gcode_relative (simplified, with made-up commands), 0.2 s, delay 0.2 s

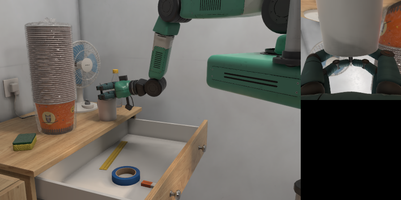R 745 240 251, 76 63 -16, -64 77 0, 6, tips 19 -12 130, 18 10 130, -18 10 130, -18 -11 130. Camera -362 634 496, 84 -49 -24, -50 -87 0

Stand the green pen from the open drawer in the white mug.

G91 G1 X0.0 Y0.0 Z0.0 A0.0 B0.0 C0.0 S57.9
M100 (thumb) 0.0 -13.5 8.9
M100 (index) 0.0 19.0 14.8
M100 (middle) 0.0 20.0 14.8
M100 (ring) 0.0 -19.8 14.8
